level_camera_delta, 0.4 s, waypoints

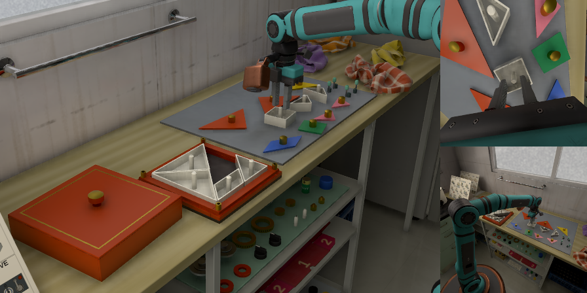R 178 637 1507, 0 100 0, 73 0 -69, 28. Base. Camera 1507, 0 46 89, 100 -1 0

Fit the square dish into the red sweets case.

R500516500 B500500500
